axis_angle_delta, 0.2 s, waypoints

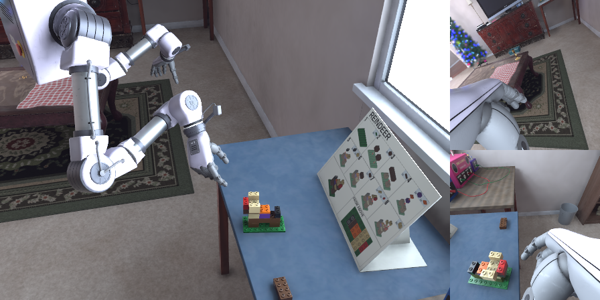R 267 -473 920, 52 -21 -83, -69 -68 -26, 47, tips 15 4 124, 24 88 125, 5 44 74, -11 40 66, -27 37 59. L 520 273 865, 12 1 -99, 4 -100 0, 96, tips 15 12 123, 26 -105 124, 5 -106 125, -16 -106 122, -40 -102 103. Base. Camera -267 -1211 1664, 48 65 -59, 80 -60 -2

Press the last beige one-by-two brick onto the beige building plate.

done
